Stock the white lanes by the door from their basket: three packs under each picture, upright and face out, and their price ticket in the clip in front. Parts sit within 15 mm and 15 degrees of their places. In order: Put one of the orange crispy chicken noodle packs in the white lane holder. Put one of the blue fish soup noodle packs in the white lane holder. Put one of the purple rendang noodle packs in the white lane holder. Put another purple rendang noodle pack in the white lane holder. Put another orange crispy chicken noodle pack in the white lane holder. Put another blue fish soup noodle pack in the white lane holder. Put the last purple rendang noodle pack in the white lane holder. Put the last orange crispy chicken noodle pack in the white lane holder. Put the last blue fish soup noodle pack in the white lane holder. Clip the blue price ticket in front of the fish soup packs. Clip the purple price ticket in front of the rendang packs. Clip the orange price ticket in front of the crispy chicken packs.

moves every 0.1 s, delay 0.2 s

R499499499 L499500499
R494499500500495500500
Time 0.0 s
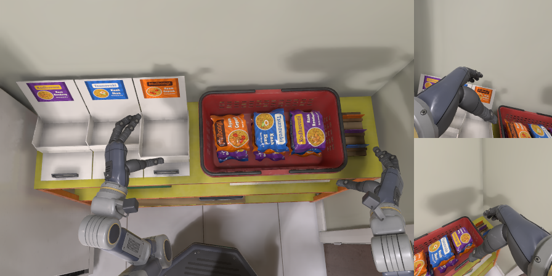C574 R587722295467578554577490563096t515488623i521606624m504606625r487607622l472604602e620742209 L460720310560553560547537420096t515512623i521394624m504394625r487393622l472396602e458777243

R487499502501487499500
R483500503501483499500
R482500504500482499500
R481499504500481499500
R480499504501481499500
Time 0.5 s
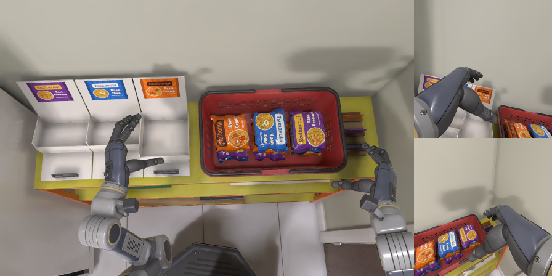C574 R581723296458578547564489576096t515488623i521606624m504606625r487607622l472604602e619744209 L460720310560553559547537420096t515512623i521394624m504394625r487393622l472396602e458777243

R480499503501481499500e499501504
R481500502501481499500
R481500501501481500500
R480499501501481500500
R481499500503483499500 L499499499
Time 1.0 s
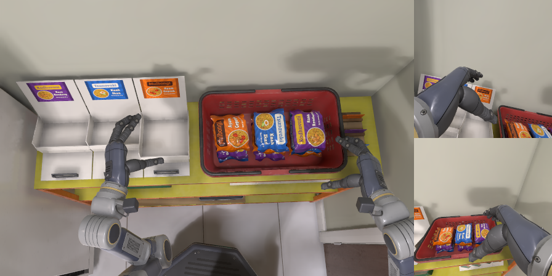C574 R570723297445578530532487594096t515488623i521606624m504606625r487607622l472604602e618745212 L460720310560553559547536420096t515512623i521394624m504394625r487393622l472396602e458777243

R482500498508485498500
R482500496511485499500
R483500495512485499500
R484500495512486499500
R483500494513487499500
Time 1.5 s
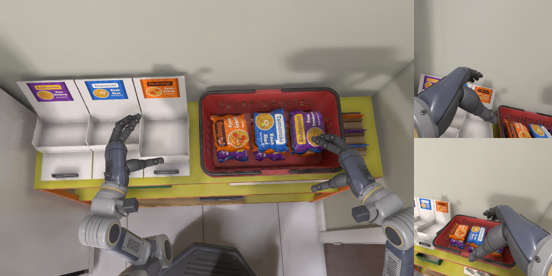C574 R560723297439577521502474597096t515488623i521606624m504606625r487607622l472604602e614750215 L460720310560553559547536420096t515512623i521394624m504394625r487393622l472396602e458777243

R483500493513486499500
R483500493512486498500e490512499
R483501493512486498500e490511499
R483502492512486499500e488513500
R483503491513486499500e487514501
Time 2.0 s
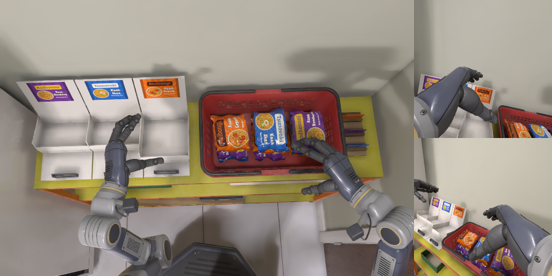C574 R552723294436573523476453585096t515488623i521606624m504606625r487607622l472604602e608758214 L460720310560553560547536420096t515512623i521394624m504394625r487393622l472396602e458777243

R483504491513486499500e487512501
R483505490511485498500
R483506489510485496500
R481508488509485494500
R480510487507485493500
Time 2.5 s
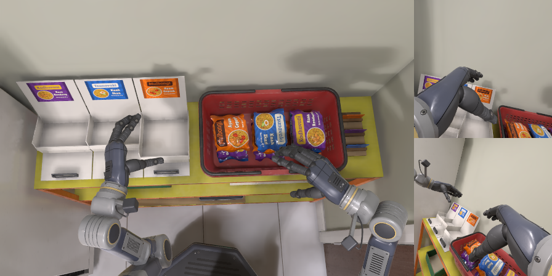C574 R542725289432570521454437563096t515488623i521606624m504606625r487607622l472604602e601765214 L460720310560553559547536420096t515512623i521394624m504394625r487393622l472396602e458777243

R479512485506484492500
R479513484506484491500
R480514484506484491500
R481516483506485491500
R482518484506485491500
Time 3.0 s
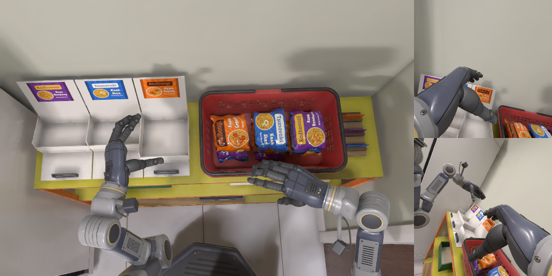C574 R532732281438578511430439537096t515488623i521606624m504606625r487607622l472604602e599765219 L460720310560553559547536420096t515512623i521394624m504394625r487393622l472396602e458777243

R483519484506484492500e500497507
R485524484505486493500
R486530483504489494500
R488538483502493496500
R492546482
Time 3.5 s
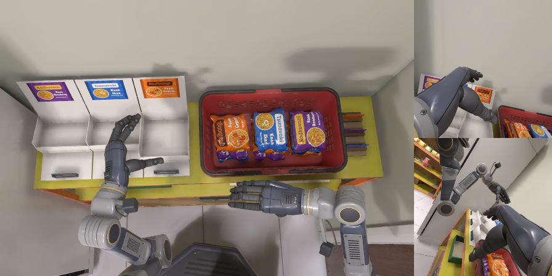C574 R523744273448585504415448510096t515488623i521606624m504606625r487607622l472604602e598765221 L460720310560553559547536420096t515512623i521394624m504394625r487393622l472396602e458777243

R495550483e467529458
R498551485e461525458
R500552486e452522461
R500553485e438519465
R499548487e424513477
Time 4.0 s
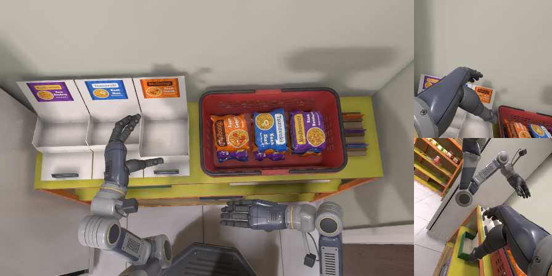C574 R520770264449586503414449505096t515488623i521606624m504606625r487607622l472604602e582779203 L460720310560553559547537420096t515512623i521394624m504394625r487393622l472396602e458777243

R499539490501500499500e416505493
R499534490
R499539488e450493498
R500547486e472493491
R500538488e489496490
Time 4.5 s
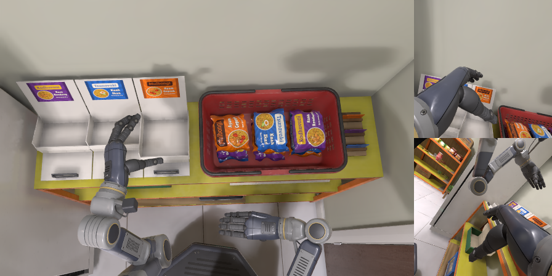C574 R520794259449586504414449505096t515488623i521606624m504606625r487607622l472604602e541784194 L460720310560553559547536420096t515512623i521394624m504394625r487393622l472396602e458777243

R501517494e498499495
Re502500500
R500499500
hold
hold
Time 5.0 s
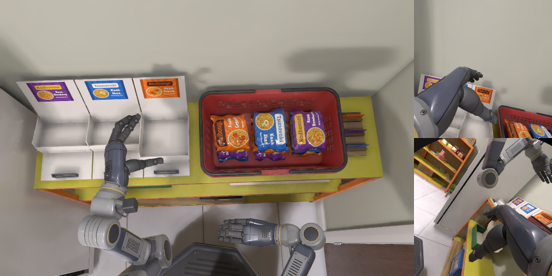C574 R520807255450587503414450505096t515488623i521606624m504606625r487607622l472604602e533782190 L460720310560553560547536420096t515512623i521394624m504394625r487393622l472396602e458777243

hold
R500499498
hold
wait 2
B502495498
B508484493
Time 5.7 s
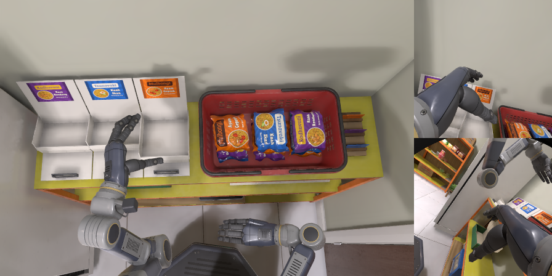C574 R520806255450587503413450505096t515488623i521606624m504606625r487607622l472604602e532781190 L460720310560553559547536420096t515512623i521394624m504394625r487393622l472396602e458777243

B514470487
B519459483
B521455481
B520458482
B515467486
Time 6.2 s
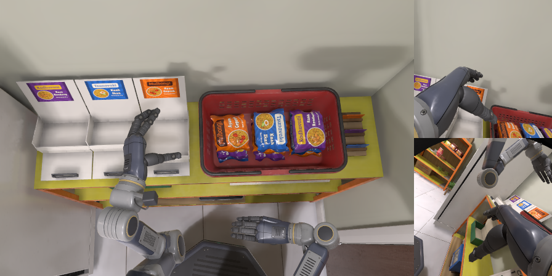C574 R533806257451587505414450508096t515488623i521606624m504606625r487607622l472604602e545782193 L475720315563553557544536418096t515512623i521394624m504394625r487393622l472396602e472777248

B508482493
hold
hold
R497499499
hold
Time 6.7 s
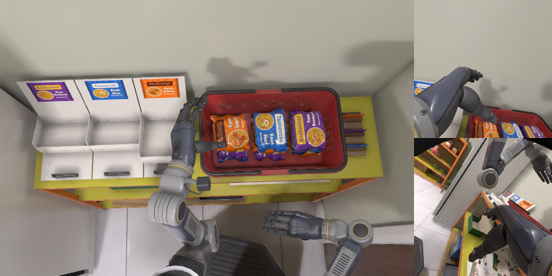C574 R553806261450586507414450512096t515488623i521606624m504606625r487607622l472604602e560781195 L498720320564553555541537416096t515512623i521394624m504394625r487393622l472396602e490777254

hold
hold
hold
hold
hold
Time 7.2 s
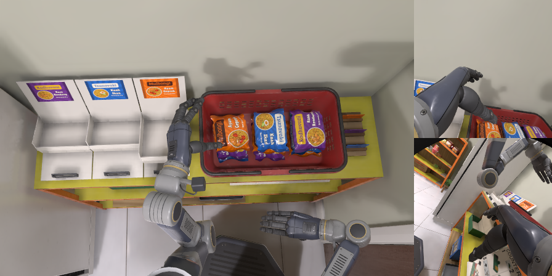C574 R552806261450587507414450512096t515488623i521606624m504606625r487607622l472604602e560781195 L497720321565553555541536416096t515512623i521394624m504394625r487393622l472396602e490777254

hold
R501502499 L501501499
R501507499e501508500 L501507499e500507500
R500514499e501516500 L500514499e500515501
R499521499e500520500 L500521499e500521498
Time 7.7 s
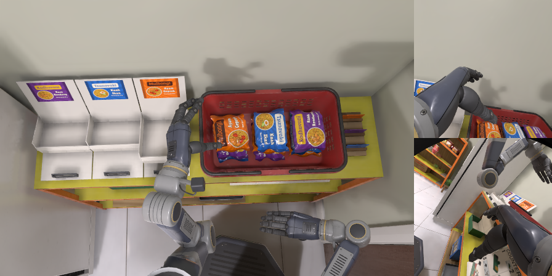C574 R552807261451587507414450512096t515488623i521606624m504606625r487607622l472604602e560781195 L496720320565553555541536416096t515512623i521394624m504394625r487393622l472396602e490777254

R500526500e500521500 L500526499e498525491
R500525499e501521500 L500525499e498524493
R500521499e501521500 L500520498e500521499
R500518499e501520500 L500518498e501519502
R500519499e500520500 L500519499e500520501
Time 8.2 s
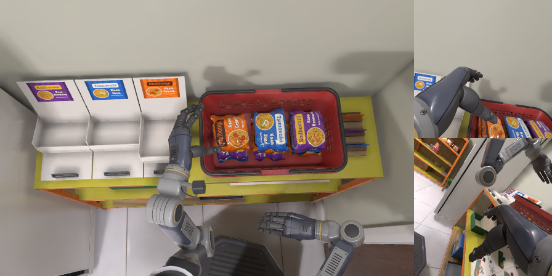C574 R552818261451587507414450512096t515488623i521606624m504606625r487607622l472604602e560791195 L496732320565553555541536416096t515512623i521394624m504394625r487393622l472396602e489789251

R500520499e500521500 L500520499e500520501
R500520499e501521500 L500520499e500521501
R500519499e501521500 L500519499e501520502
R501515499e501521501 L500514499e502516509
R500507499e501514501 L500507499e502509511
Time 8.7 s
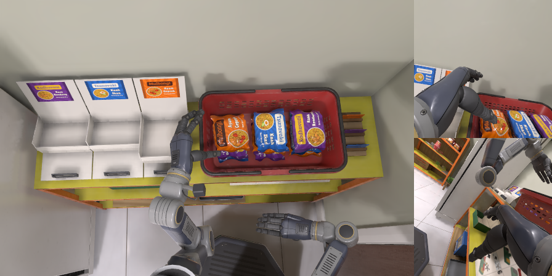C574 R552829261451587507414450512096t515488623i521606624m504606625r487607622l472604602e560803195 L496743320565553555541536416096t515512623i521394624m504394625r487393622l472396602e489800251

hold
hold
hold
hold
hold
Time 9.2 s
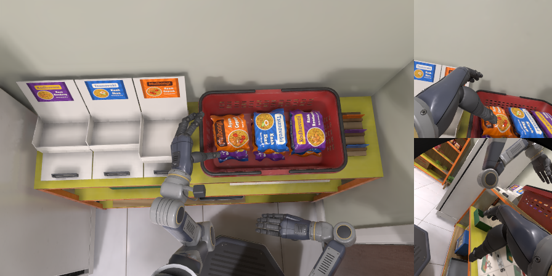C574 R552833261451587507414450512096t515488623i521606624m504606625r487607622l472604602e560809195 L496747320565553555541536416096t515512623i521394624m504394625r487393622l472396602e490804254

Lt500502500i500497499m500499500
Lt500509496i500490495m500494497r500497499l500499499
Lt500516491i500483489m500487492r500492495l499494496
Lt503520487i500480485m500480486r500482488l498487490
Lt500516488i500485487m500485489r500480486l498484486
Lt501510491i500491491m500491492r500486489l498485485
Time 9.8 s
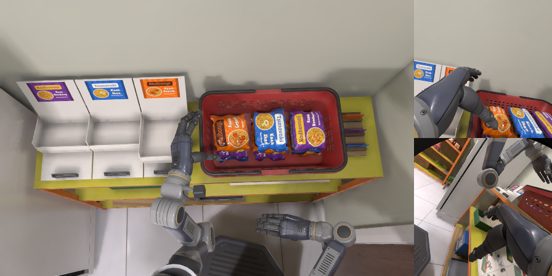C574 R552833261451587507414450512096t515488623i521606624m504606625r487607622l472604602e560809195 L496747320565553555541536416096t515524617i521383618m504385620r487388619l472393601e490804254

Lt498504496m500494495r500493494
Lr500497497l499494493
Lt499499500i500501501m500501501r500502502l501501501
L501501510496503500500t500495504i500505504m500505504r500505504
L503502525490507501500
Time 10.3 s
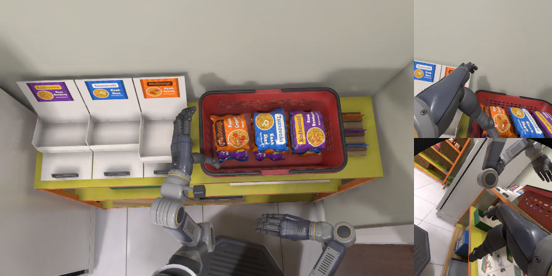C574 R552833261451587507414450512096t515488623i521606624m504606625r487607622l472604602e560809195 L496747320565553555541536416096t515536607i521371607m504370609r487370605l470378587e490804254

L504502528488509504500t500496504i500504504m500503503
L505502520489509507500t500499501i500499500m500501500
L505502510491507511500t500501499i500499500m500501501
L506501502493505514500t500499500i500501500
L506502498494505516500t500493504i500505503m500503502
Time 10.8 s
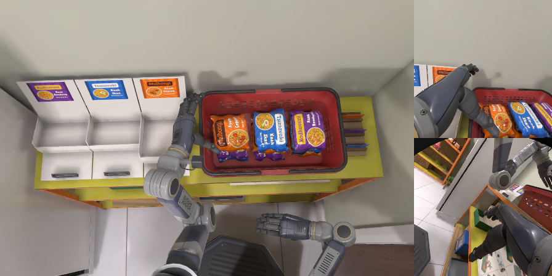C574 R552833261451587507414450512096t515488623i521606624m504606625r487607622l472604602e560809195 L498749331566566535527523406096t515531611i521375611m504376613r487375609l471381590e490795269

L507504498494505516500t500499502i500502502m501500500
L507506498494504515500t500498502i500501501m500501501
L508507498495502515500t500504498i500499500m500498500e481494508
L509510498495500515500t500502499m500499500e459497507
L508514498495498516500m500499499e450494507
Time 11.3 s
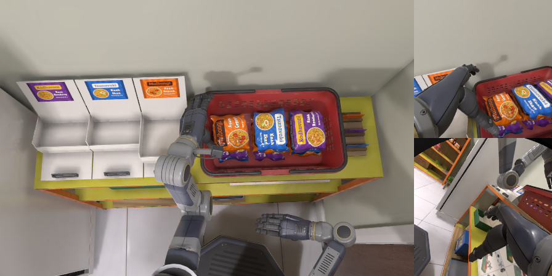C574 R552833261451587507414450512096t515488623i521606624m504606625r487607622l472604602e560809195 L501752330547586521513517402096t515529613i521377613m504377614r487375609l471381590e488788277

L509518499495498516500e452488507
L511520500495498516500e456481508
L509516500496498513500e468482507
L504508499498499506500e486491503
Le497498501
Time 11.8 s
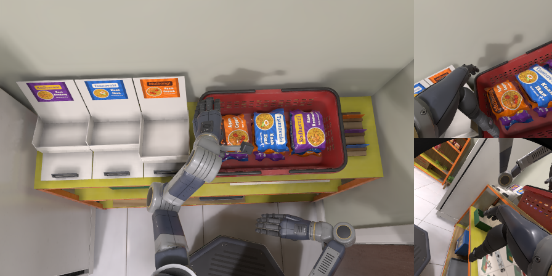C574 R552833261451587507414450512096t515488623i521606624m504606625r487607622l472604602e560809195 L505761330518597513512511401096t515531612i521377613m504376613r487375609l471381590e464782281

L501499498
hold
L507506501498500500500
L517518506494500500500
L522527508493500500500
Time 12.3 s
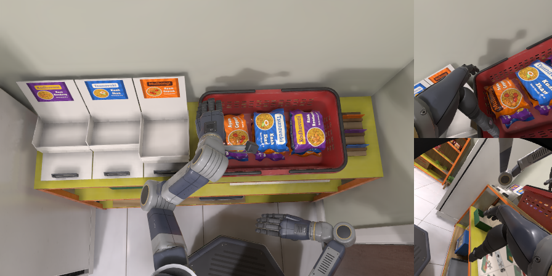C574 R552833261451587507414450512096t515488623i521606624m504606625r487607622l472604602e560809195 L505763330515598512513510401096t515531612i521377613m504376613r487375609l471381590e461780282

L519531506494500500500
L511530503
L504529500499500499500
L501528499
L500526499500500500500e495514484
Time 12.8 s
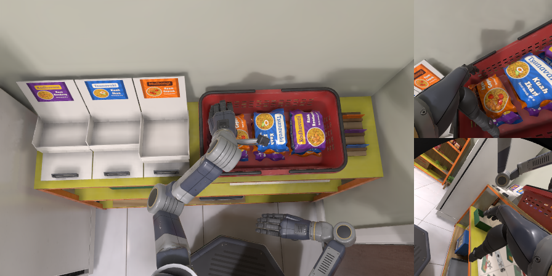C574 R552833261451587507414450512096t515488623i521606624m504606625r487607622l472604602e560809195 L514778333515599502513500401096t515531612i521377613m504376613r487375609l471381590e465785279

L500521499
L500515499
L500509498
hold
L500500499
